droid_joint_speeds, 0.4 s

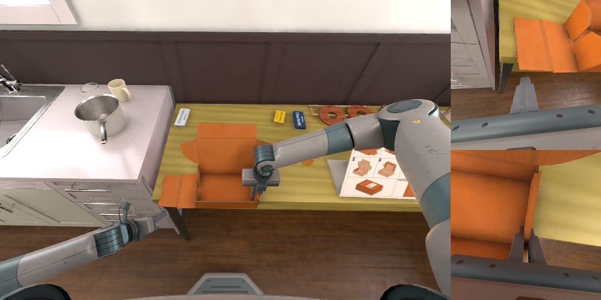R joints 75 27 -119 105 64 -60 89, 486 -123 826, 0 1 -100, 0 -100 -1, 9. L joints 3 57 -58 117 -2 -36 87, 423 257 779, 57 -31 -76, 0 -93 37, 0. Torso joints 867. Base. Head 0 52. Camera 128 2 1586, 62 0 -79, 0 -100 0

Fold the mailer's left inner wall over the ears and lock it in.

[0.00, 0.00, 0.00, 0.00, -0.01, 0.00, 0.00, 0.95, 0.20, 0.06, -0.07, 0.19, 0.18, -0.19, -0.04, 1.00, 0.002, 0.000, 0.000, 0.000, 0.00, 0.00]
